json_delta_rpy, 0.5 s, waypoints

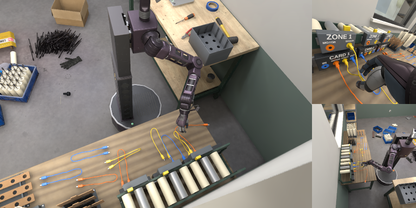R 190 -590 909, 27 -30 -91, -74 -67 0, 21, tips 13 22 105, 20 56 106, 5 56 105, -8 34 56, -18 33 50. Base. Camera -240 -1053 2232, 19 45 -87, 96 -26 8

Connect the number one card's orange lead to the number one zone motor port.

{"arm": {"position": {"x": 76.2, "y": 33.4, "z": -41.5}, "rotation": {"roll": -0.5, "pitch": -0.6, "yaw": 16.1}, "thumb": {"thumb_x": 0.1, "thumb_y": -0.1, "thumb_z": 0.0}, "middle": {"middle_x": 0.0, "middle_y": 0.1, "middle_z": 0.0}, "ring": {"ring_x": 0.0, "ring_y": 0.0, "ring_z": -0.6}, "little": {"little_x": 0.2, "little_y": 0.0, "little_z": 0.0}}, "base": {"forward": 0.3, "left": -0.2, "turn_left": 0.0}}
